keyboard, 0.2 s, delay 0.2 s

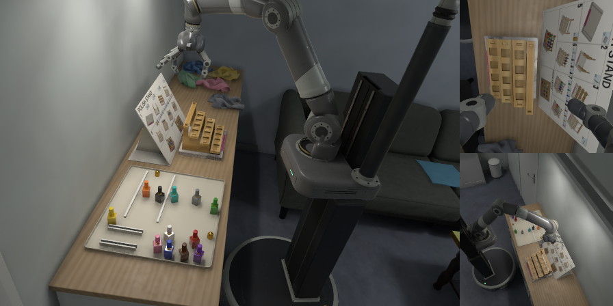R -108 522 1333, -2 100 1, -100 -2 9, 94, tips 0 -65 176, 30 124 157, 0 51 178, -30 124 157. Base. Camera 1687, 8 57 82, 99 -13 0

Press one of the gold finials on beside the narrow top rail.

> a11 f13 s34 x31 thumb 0 6 0 middle 0 -7 0
